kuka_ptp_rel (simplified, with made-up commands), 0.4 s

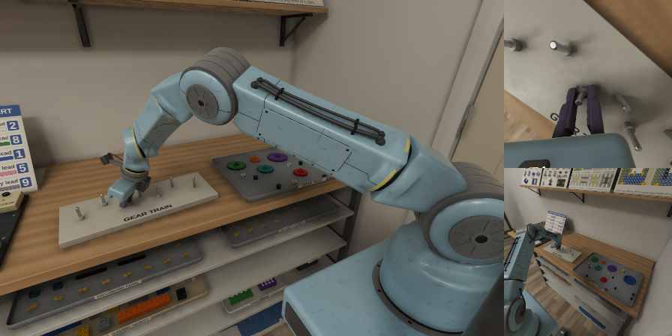R joints -45 64 -20 67 35 41 120, 641 433 36, 23 32 -92, 81 -58 0, 15. Torso joints 523. Camera -67 413 455, 79 -42 -45, -47 -88 1

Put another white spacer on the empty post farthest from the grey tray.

PTP_REL {A1 0.27, A2 -0.08, A3 0.01, A4 -0.14, A5 -0.13, A6 0.24, A7 -0.21}
GRIP(29.8)
